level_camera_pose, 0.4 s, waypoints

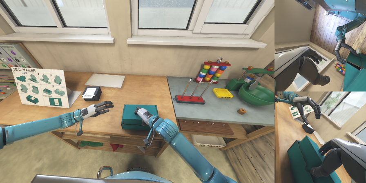R 16 515 282, -19 94 29, -50 -35 79, 58, tips 15 11 124, 21 84 126, 4 83 125. L -163 445 307, 78 40 49, -50 86 8, 57, tips 15 -11 124, 22 -82 125, 4 -83 126. Base. Head 3 45. Camera 625, 0 71 71, 100 0 0
R504629321481594529450465579058t500500500i500500500m500500500 L459611327578540549450586508057t500500500i500500500m500500500 B500500500 E500500

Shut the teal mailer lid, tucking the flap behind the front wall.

R504628320493599511446487583053t498503500i500495500
